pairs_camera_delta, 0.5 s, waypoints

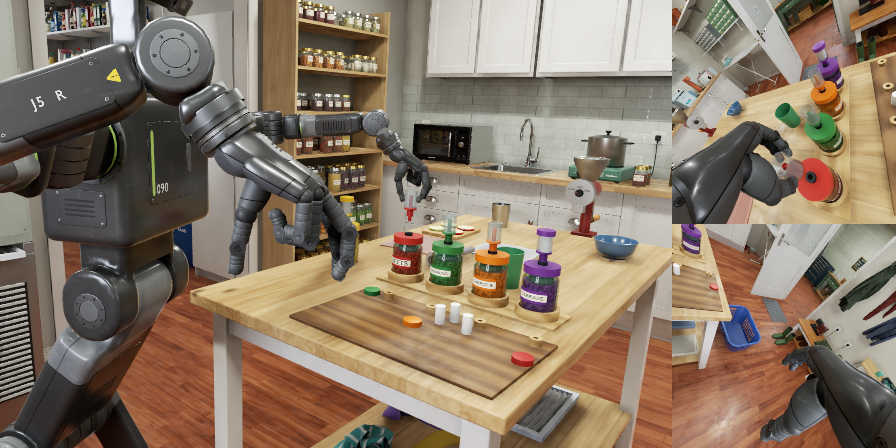R -50 41 568, -3 98 22, 100 3 1, 91, tips 15 -6 124, 24 100 125, 6 100 125, -10 41 66, -21 39 60. L 204 -72 1488, -3 98 20, -100 -4 6, 27, tips 15 -24 124, 24 -66 125, 6 -66 125, -10 -43 56, -22 -42 51. Base. Camera 480, 3 -98 -21

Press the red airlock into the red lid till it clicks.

R: position x=+0 y=+0 z=+0 rotation rx=-0.1 ry=+0.3 rz=+0.0 grip=+1 thumb thumb_x=-1 thumb_y=-1 thumb_z=+0 index index_x=+0 index_y=+0 index_z=+0 middle middle_x=+0 middle_y=+1 middle_z=+0 ring ring_x=+0 ring_y=+0 ring_z=+0 little little_x=+0 little_y=+0 little_z=+0 | L: position x=-1 y=+18 z=+7 rotation rx=+0.1 ry=+0.0 rz=+0.1 grip=-15 thumb thumb_x=+2 thumb_y=-24 thumb_z=-7 index index_x=-2 index_y=+10 index_z=-3 middle middle_x=+0 middle_y=+12 middle_z=-5 ring ring_x=+0 ring_y=+0 ring_z=+0 little little_x=+0 little_y=+0 little_z=+0 | base forward=+0 left=+0 turn_left=+0.0
